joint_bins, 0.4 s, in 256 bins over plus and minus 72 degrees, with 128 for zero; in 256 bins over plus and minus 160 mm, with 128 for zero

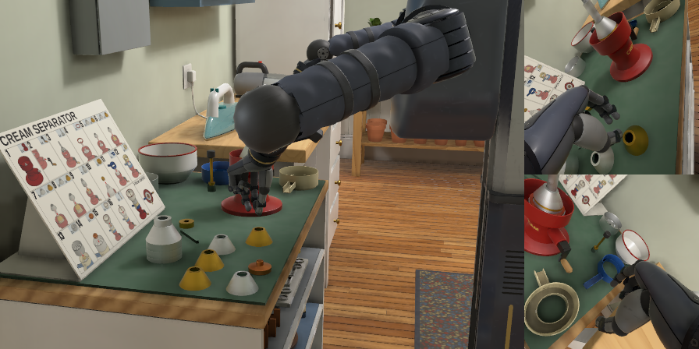R joints 92 99 -106 119 85 -41 -4, 425 -413 159, 0 -1 -100, 92 40 0, 37, tips 15 11 125, 15 83 126, 7 43 74, -10 40 66, -21 39 60. L joints 72 44 -103 126 35 -48 48, 412 46 80, 3 -3 -100, -62 78 -4, 15, tips 15 -32 124, 24 -62 126, 6 -62 125, -10 -40 66, -21 -39 60. Torso joints 709. Base. Camera 156 1319 517, 18 -95 -27, -98 -19 0

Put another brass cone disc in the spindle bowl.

128 128 128 128 128 128 128 98 128 128 128 128 128 128 128 128 128 128 128 128 128 128 128 120 126 127 121 121 132 128 39 128 128 128 128 128 128 128 128 128 128 128 128 128 128 128 128 128 128 128
